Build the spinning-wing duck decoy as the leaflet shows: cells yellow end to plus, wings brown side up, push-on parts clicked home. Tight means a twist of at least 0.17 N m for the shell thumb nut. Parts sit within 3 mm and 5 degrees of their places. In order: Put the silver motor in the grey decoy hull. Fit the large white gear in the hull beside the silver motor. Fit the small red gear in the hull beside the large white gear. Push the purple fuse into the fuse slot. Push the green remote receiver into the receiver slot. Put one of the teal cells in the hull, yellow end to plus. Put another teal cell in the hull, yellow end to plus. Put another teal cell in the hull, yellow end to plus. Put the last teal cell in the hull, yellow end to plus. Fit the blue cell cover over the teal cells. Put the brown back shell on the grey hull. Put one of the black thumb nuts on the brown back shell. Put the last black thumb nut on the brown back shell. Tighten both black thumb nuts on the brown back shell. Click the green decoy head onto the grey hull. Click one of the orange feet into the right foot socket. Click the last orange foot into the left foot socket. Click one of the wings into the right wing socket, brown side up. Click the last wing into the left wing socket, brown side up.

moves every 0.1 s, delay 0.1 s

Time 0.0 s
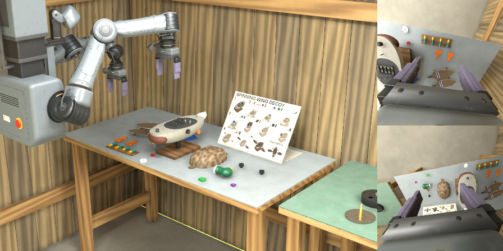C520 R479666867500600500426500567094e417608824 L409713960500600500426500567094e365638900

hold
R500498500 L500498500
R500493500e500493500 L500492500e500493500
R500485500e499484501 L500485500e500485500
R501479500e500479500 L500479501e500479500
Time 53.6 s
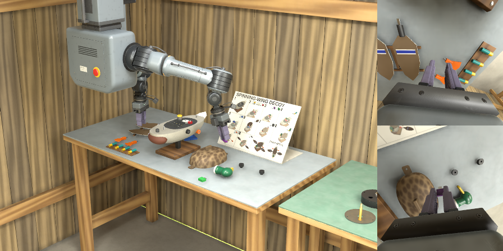C520 R545756908524597492559479422019e535665844 L436763983500600500455500411027e397651999

R483490530490497513500e512475559
R478487536489496517500e508469569
R475485540488495519500e500471574 Le501499500
R473484542488496520500e491476574
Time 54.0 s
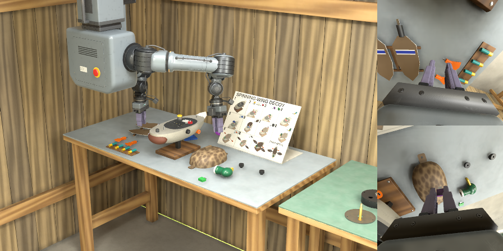C520 R535750925500597474569482431019e540652878 L436763983500600500455500411027e397651999

R471485543489497520500e482481572
R470486543490498519500e475486572
R469486543491500518500e468490570
R469487542492502516500e459493569
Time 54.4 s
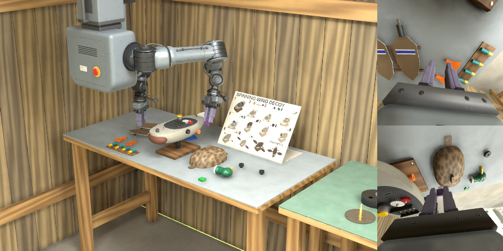C520 R522743944474587459575492435019e529645910 L436763983500600500455500411027e397651999

R468489542494502513500e454495562
R467492543496502509500e450496554
R465496540498501506500e456501542
R464500539e463501529
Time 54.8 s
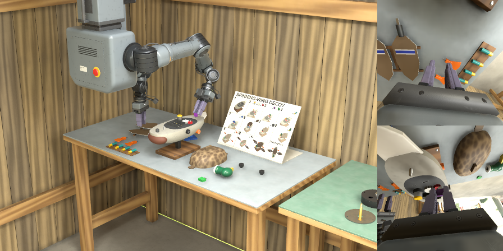C520 R508739962460580454574498433019e508644934 L436763983500600500454500411027e397651999

R468508527500500502500e475502518
R477513510
R488512500
R496506499
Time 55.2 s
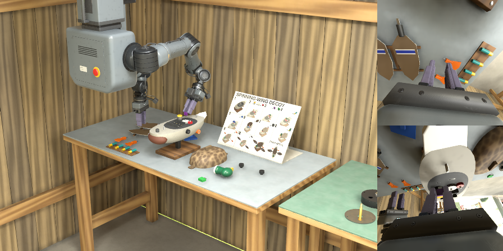C520 R497744969459579454574500433019e502646939 L436763983500600500454500411027e397651999

hold
R500500500
hold
R500501500
R500504500500501500500
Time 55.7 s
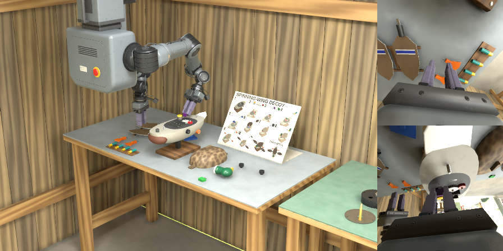C520 R497744969459579454574500433019e502646939 L436763983500600500454500411027e397651999

R500505500
R500505500
R500504500
R500504499
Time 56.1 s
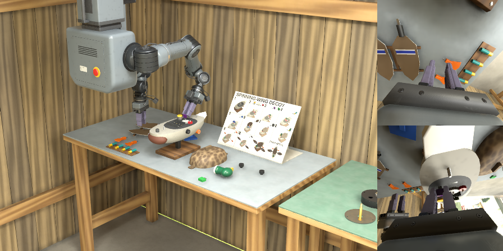C520 R497746969459579455574500432019e502648939 L436763983500600500455500411027e397651999

R500505499
R500505499
R499506499
hold
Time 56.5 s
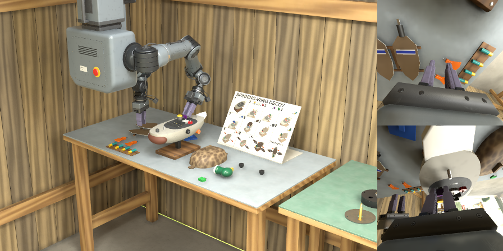C520 R497747969458578454574500432019e501648939 L436763983500600500455500411027e397651999

hold
R499507499
R499510499
hold
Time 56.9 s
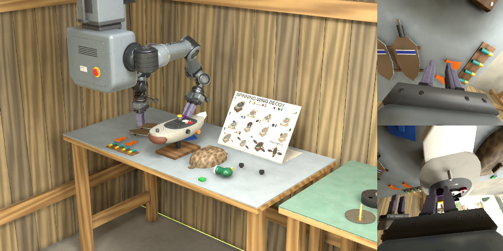C520 R497748969458578454574500432019e501649939 L436763983500600500455500411027e397651999

hold
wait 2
R499502499
R499500499
R499499499500500500500
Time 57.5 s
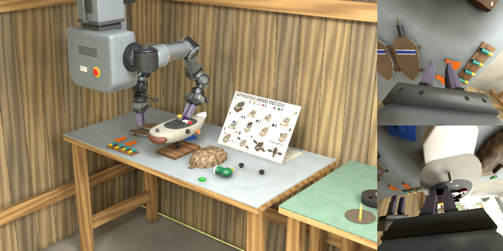C520 R497748969458579454574500432019e501650939 L436763983500600500454500411027e397651999

hold
hold
R500499499499500501510
R500499499499500501505
hold
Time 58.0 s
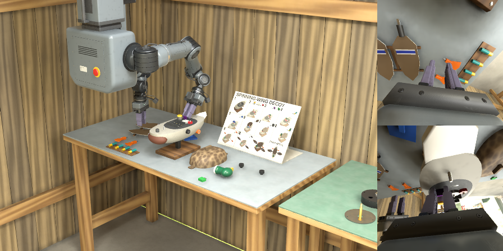C520 R497748969458579455574500433019e502649939 L436763983500600500455500411027e397651999

hold
hold
hold
hold
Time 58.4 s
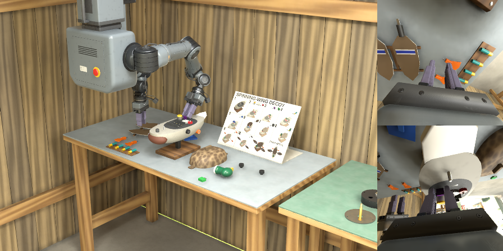C520 R497748969458578454574500432024e501649939 L436763983500600500455500411027e397651999

hold
Re498505501
R500499501e495509502
R501492502e495504503
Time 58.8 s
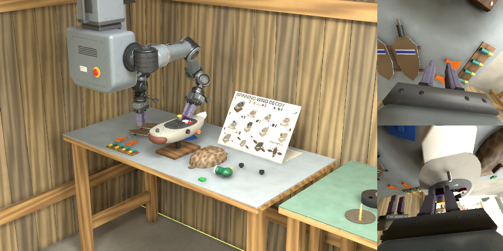C520 R497748969458578454574500432024e501650939 L436763983500600500455500411027e397651999

R503484504e495494503
R505480506e494488503
R503480504501500499500e502484500
R503484500504500496500e521478486
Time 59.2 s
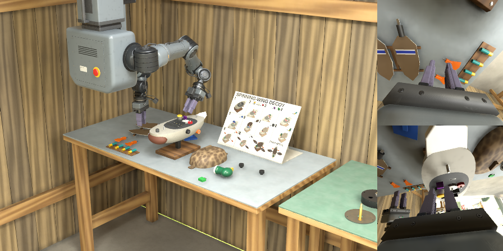C520 R499741971458579454574500433024e499649941 L436763983500600500455500411027e397651999

R505487499508500492500e540475472
R506487498513500487500
R506486499518499484500
R508484500521500482500
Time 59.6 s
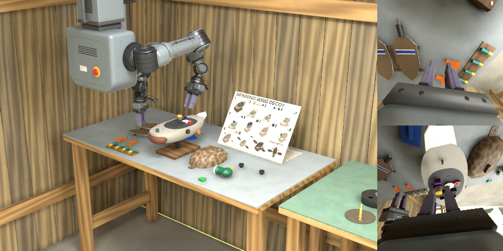C520 R501735970472590468574499433024e514639929 L436763983500600500454500411027e397651999

R507485498522500480500
R506487496519500483500
R504492494512500490500
R503497495506500495500
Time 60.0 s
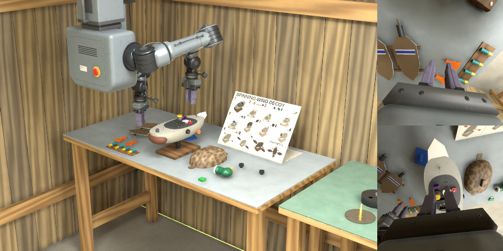C520 R504728969498600498574500432024e528628907 L436763983500600500454500411027e397651999

hold
hold
hold
B495498500
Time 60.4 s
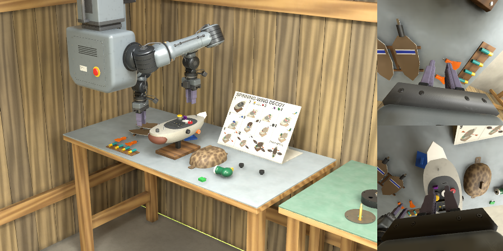C520 R504728968500600500574500432024e529628906 L436763983500600500455500411027e397651999

B485494500
B471489500
B459484500
B452481500
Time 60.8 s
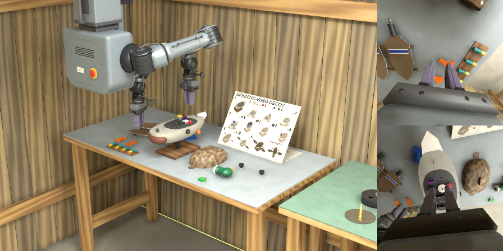C520 R501728960500600500574500432024e527628900 L433763974500600500455500411027e394651999

B448480500
B449481500
B455483501
B465486501
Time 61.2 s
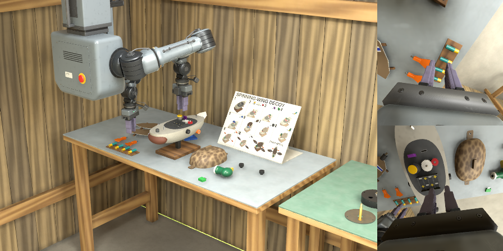C520 R491728934499600499574500433024e516628873 L423763949500600500455500411027e384651995

B477491500
hold
hold
hold
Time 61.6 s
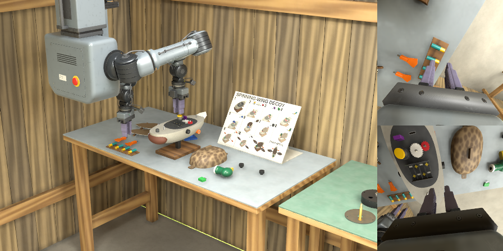C520 R489728929500600500574500433024e514628867 L421763943500600500455500411027e382651989

hold
hold
hold
R505501490
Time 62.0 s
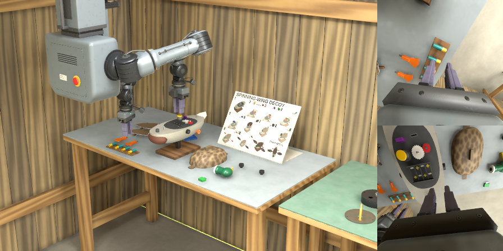C520 R489728929500600500574500433024e514628867 L421763944500600500455500411027e382651989

R511502478
R515508466
R515515459500500500528
R513520457501500499500
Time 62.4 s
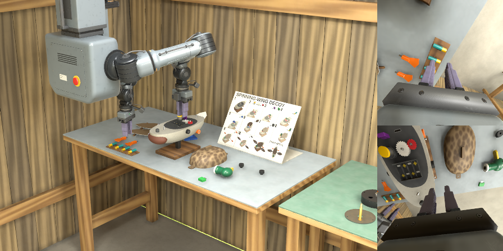C520 R494731918500600500574500433024e518629859 L421763943500600500455500411027e382651989

R512523458503500497500
R512525459507501492500e510510459
R512526460510502488500e509519454
R511525463513502486500e507532447
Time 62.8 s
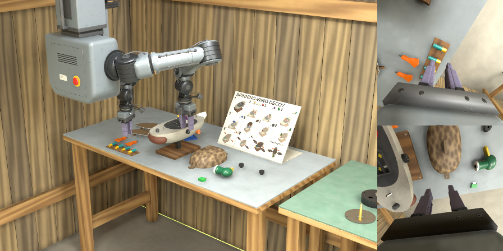C520 R500741899509599507573499432048e524634841 L421763943500600500455500411027e382651989

R510525465515502485500e503538439
R508521470513502486500e497538441
R507516477511502489500e490531444
R507515480511501490500e484523442
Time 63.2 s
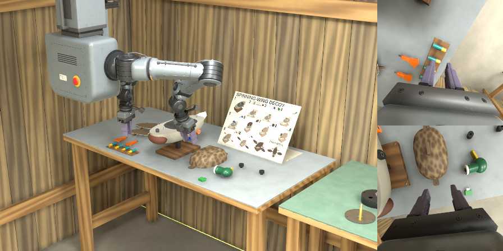C520 R504752884530591528570498429052e523652810 L421763943500600500455500411027e382651989

R506514481509501491500e482517445
R504511484507501492500e482513455
R504508489507501493500e485508468
R504509489507500494500e488509479
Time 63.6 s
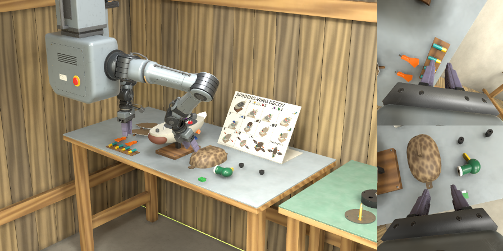C520 R506757877541584536569498427052e517657794 L421763943500600500455500411027e382650989

R505508489507500494500e491511487
R505508489507500494500e494513494
R506511486508500492500e495521500
R506515481509501491500e495526503
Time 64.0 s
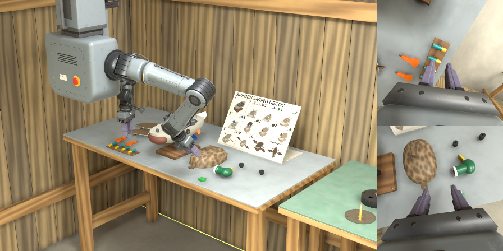C520 R508761870550575544568498426052e513664787 L421763943500600500455500411027e382651989

R506517478510501490500
R507519476511501490500
R506525471511501490500e487533500
R504525471508500492500e483529494
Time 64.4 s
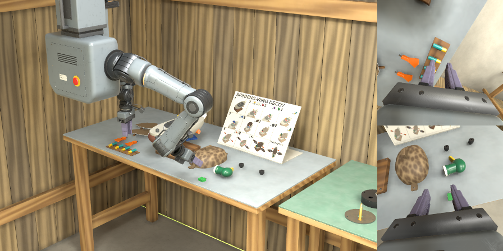C520 R511771858560560553566500425052e509676788 L421763943500600500455500411027e382651989

R501520479e487518493
R502512490e493509496
R501506496
R500501500500500500500
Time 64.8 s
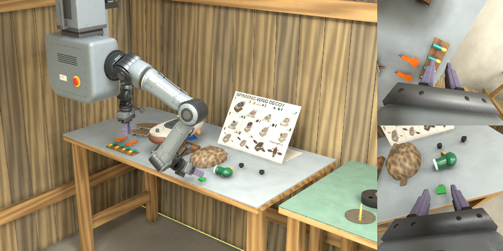C520 R511776852562556555566500425052e506681786 L421763943500600500455500411027e382651989

R500500501
hold
R503506503
R508517509500501500500e495512504
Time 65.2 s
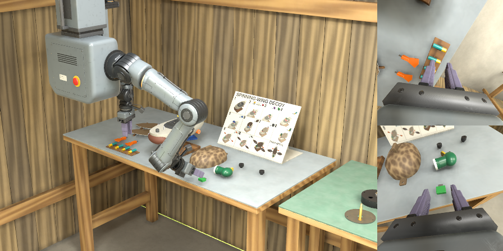C520 R511777852562556555566500425052e506681786 L421763943500600500455500411027e382651989

R510521511
R507516507
R505509504
R503506502
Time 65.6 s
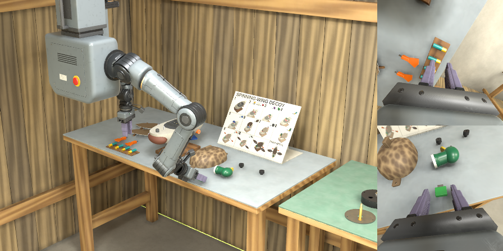C520 R515785856563556554566500424052e504686789 L421763943500600500455500411027e382651989

R501504502500500500500
hold
R500502501500500500460
R500502501500500500460
R500502501500500500460
hold
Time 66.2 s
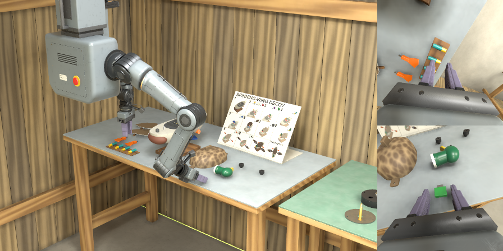C520 R516785856563555554565500424052e504687789 L421763943500600500455500411027e382651989

hold
R500502501500500500463
hold
hold
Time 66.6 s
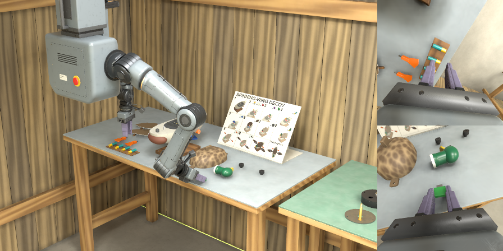C520 R516785856563555555565500424029e504687789 L421763943500600500455500411027e382651989

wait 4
R499499502
R499494504
R500486510501501501500
R499480518502503503500
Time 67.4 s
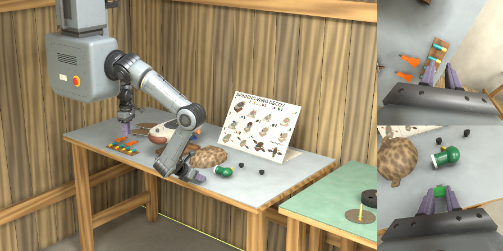C520 R515784857563555555566500424029e504686789 L421763943500600500455500411027e382651989

R497475530508509510500
R496471539514515517500
R495471541517517520500
R495473539518519521500
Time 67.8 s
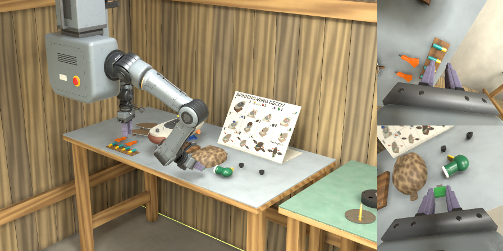C520 R514773869562558553553519417029e507683790 L421763943500600500455500411027e382651989

R495476537518520521500
R496478536517520521500
R496479534516520521500e508495510
R496479532516521521500
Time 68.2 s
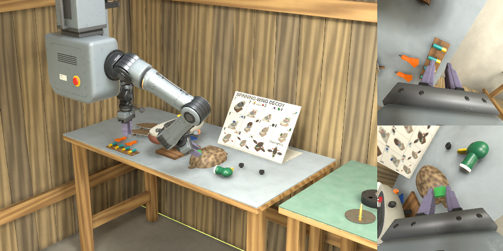C520 R512762886558563551516553417029e509681793 L421763943500600500455500411027e382651989

R496480532517522521500
R495483531516522521500
R495484531515521520500
R495484529514521519500
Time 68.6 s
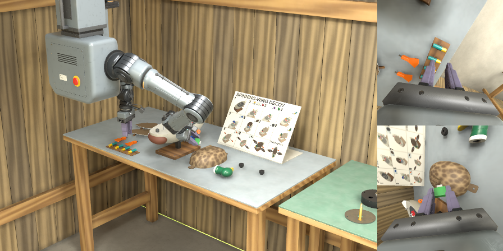C520 R510753902553569549466571438029e511682798 L421763943500600500455500411027e382651989

R495485528513521519500
R496485528513521519500
R496485528512522518500
R497486529512523518500e455563535
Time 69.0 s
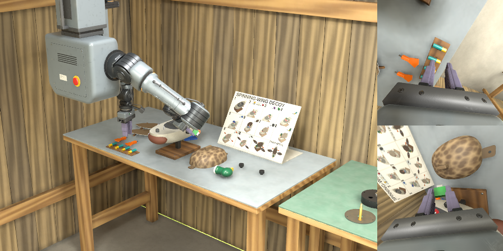C520 R508745915548573548431566470029e502700806 L421763943500600500455500411027e382651989

R497486530512523518500e445561545
R498486530511523517500e440553552
R497486531511523516500e442539555
R495486535511524516500e454523555
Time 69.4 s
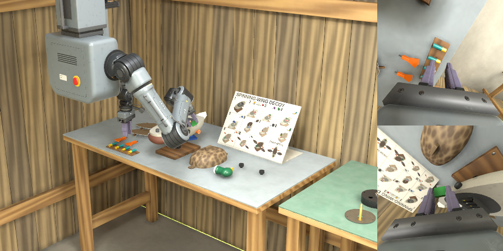C520 R507740927544577546413548503029e483719821 L421763943500600500455500411027e382651989

R495485540511526517500e471508553
R495486546511526518500
R495491548511525517500
R494503548510523514500
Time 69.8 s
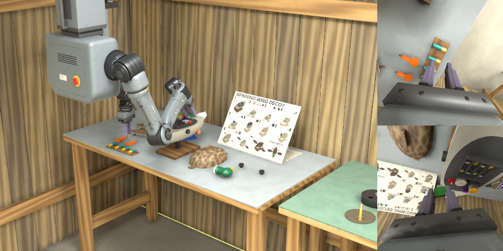C520 R505735944540582542412520544029e468725845 L421763943500600500455500411027e382651989

R495514543507518510500
R498519527504509505500
R500518511502502502500
R501512502
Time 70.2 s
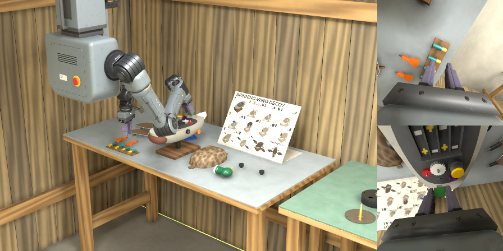C520 R503739961537584540426501567029e475719855 L421763944500600500455500411027e382651989

hold
hold
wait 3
R500500501
hold
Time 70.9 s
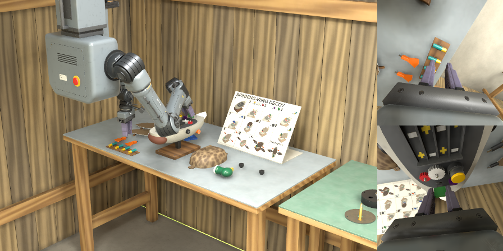C520 R503742962537583541426500567029e477718854 L421763943500600500455500411027e382651989

hold
hold
R500501499500501500500
R501502498
R501503499
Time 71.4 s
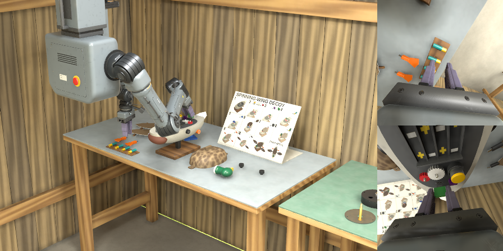C520 R503743962537583541426500567029e477718854 L421763943500600500455500411027e382651989

R500504500
R500504500
R501504499
R501504500
